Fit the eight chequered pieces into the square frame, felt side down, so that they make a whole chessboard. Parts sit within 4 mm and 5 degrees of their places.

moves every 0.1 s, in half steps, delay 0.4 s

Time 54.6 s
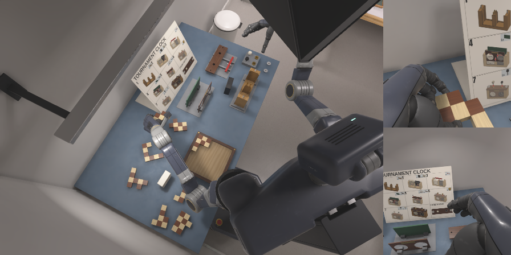C569 R573703430451576458434500575096t515488623i521606624m504606625r487607622l472604602e620715375 L464773364524583551590501457029t515484624i515425625m506455563r490457556l478459551e516759262

L542500498
L524500497
hold
hold
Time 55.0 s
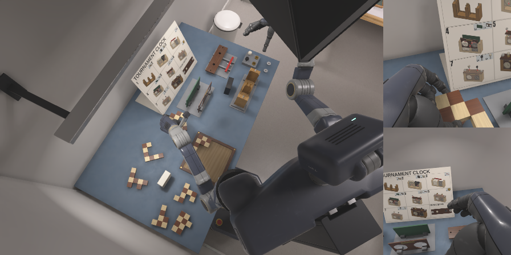C569 R573703430451576457434500575096t515488623i521606624m504606625r487607622l472604602e620715375 L482773364523583550591500458029t515484624i515425625m506455563r490457556l478459551e528761261

hold
hold
hold
L496500498
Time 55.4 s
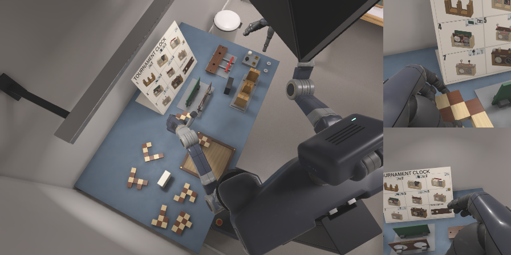C569 R573703430451576458434500575096t515488623i521606624m504606625r487607622l472604602e620715375 L487773364523583550591500458029t515484624i515425625m506455563r490457556l478459551e531761261

hold
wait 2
B500499502
B499497507
B497494514
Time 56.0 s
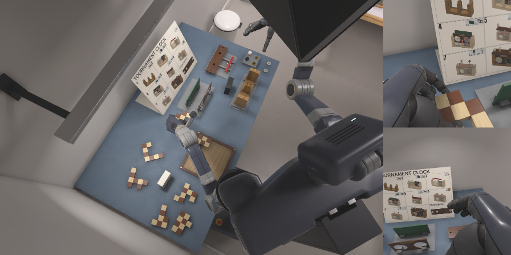C569 R573703430451576458434500575096t515488623i521606624m504606625r487607622l472604602e620715375 L486773364523583550591500458029t515484624i515425625m506455563r490457556l478459551e530761261

B495490522
B493487530
B492484537
B491481543
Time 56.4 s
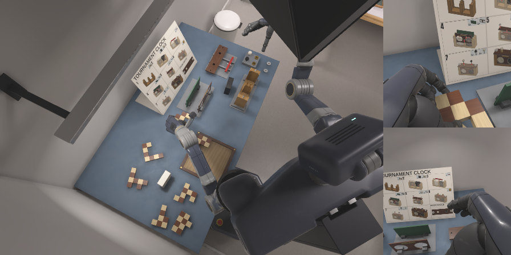C569 R571703430452576457433500574096t515488623i521606624m504606625r487607622l472604602e620715376 L485773362523583550591500459029t515484624i515425625m506455563r490457556l478459551e531761260

R501500498 B490477549
B489475556
B488472561
B487470566
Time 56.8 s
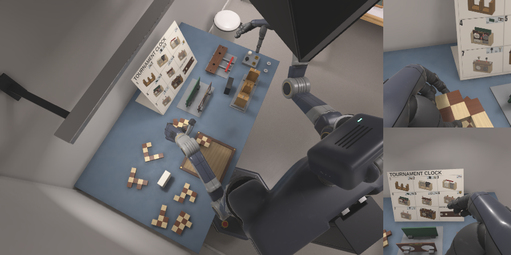C569 R561703426457576452425500566096t515488623i521606624m504606625r487607622l472604602e615715378 L483773349517583553595500470029t515484624i515425625m506455563r490457556l478459551e541761253

B486468571
B485467575
B485465577
B485464579
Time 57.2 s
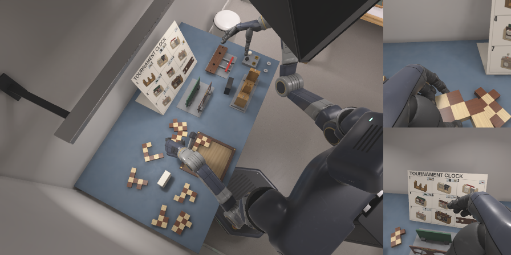C569 R545703419467576445414500551096t515488623i521606624m504606625r487607622l472604602e607715382 L483773329507583555599500488029t515484624i515425625m506455563r490457556l478459551e557761245

B484463582
B484462583
B484462583
B485462583
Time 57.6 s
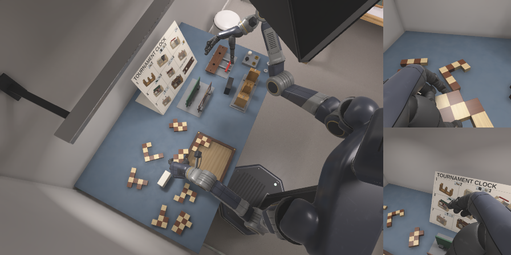C569 R527703405481576439405500530096t515488623i521606624m504606625r487607622l472604602e597715383 L488773303494583555599500512029t515484624i515425625m506455563r490457556l478459551e580761239

B485463582
B485464580
B485465577
B485466574
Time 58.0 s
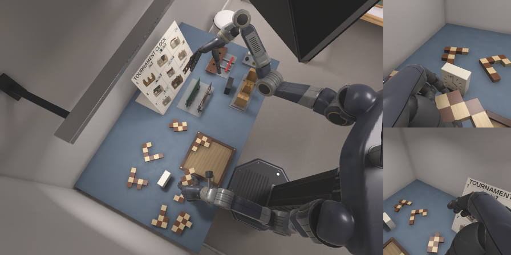C569 R514703389495576436400500508096t515488623i521606624m504606625r487607622l472604602e588715383 L498773281482583552594500533029t515484624i515425625m506455563r490457556l478459551e599761238

B486468570
B487471566
B488473561
B489475556
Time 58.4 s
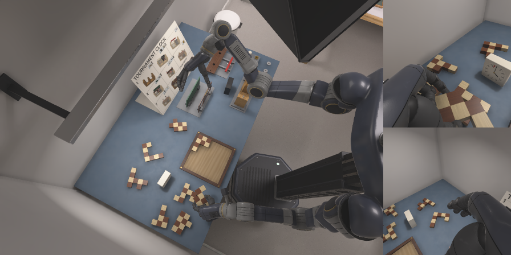C569 R503703366512576437402500481096t515488623i521606624m504606625r487607622l472604602e575715379 L517773258468583546582500557029t515484624i515425625m506455563r490457556l478459551e628761244

B490478550
B491481544
Lt503478496 B492484537
B494487529
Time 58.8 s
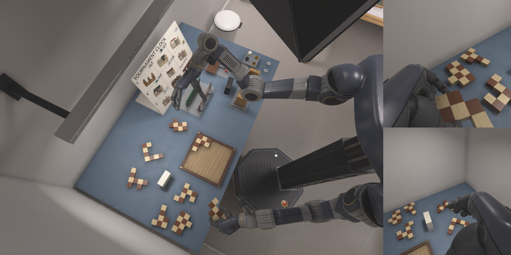C569 R499703348524576440407500463096t515488623i521606624m504606625r487607622l472604602e567715375 L533773244460583539570500572029t515484624i515425625m506455563r490457556l478459551e645761252

B495490522
B497493515
hold
hold
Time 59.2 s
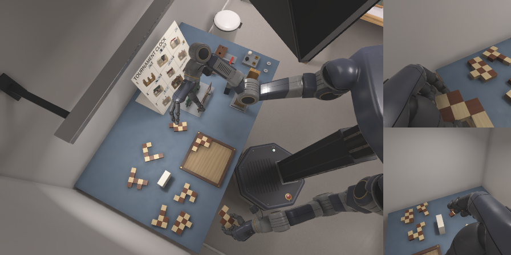C569 R499703337531576443412500452096t515488623i521606624m504606625r487607622l472604602e563715372 L545773238456583534561500579029t516484624i515425625m506455563r490457556l478459551e655761258

hold
hold
hold
hold
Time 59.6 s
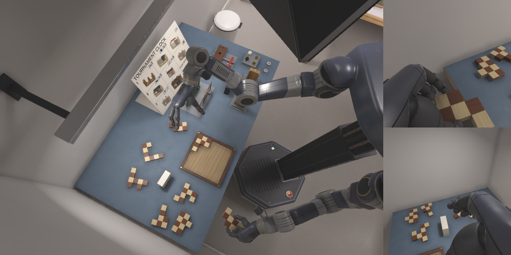C569 R499703335532576444413500450096t515488623i521606624m504606625r487607622l472604602e562715371 L547773237455583533559500581029t516484624i515425625m506455563r490457556l478459551e657761260

hold
hold
L501498519
L498498542500498500500
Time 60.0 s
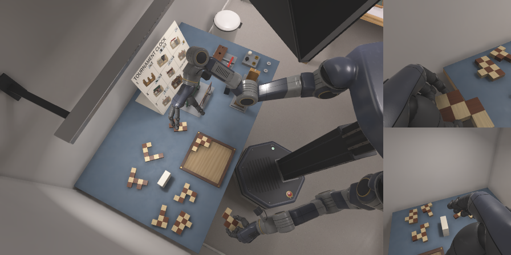C569 R499703335532576444413500450096t515488623i521606624m504606625r487607622l472604602e562715371 L547773237455583533559500581029t516484624i515425625m506455563r490457556l478459551e657761260

L494498565500496500500
L492500582500494500500
L492500595500494500500t501478495
L491500600500494500500
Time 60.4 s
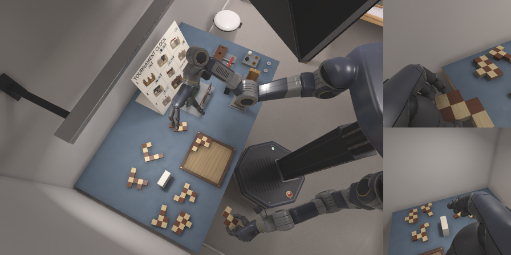C569 R499703335532576444413500450096t515488623i521606624m504606625r487607622l472604602e562715371 L547773241455583532558500581029t516484624i515425625m506455563r490457556l478459551e657761261

L491500602500494500500
L491502602
L491504602502496501500e427488449
L491504602502494501500
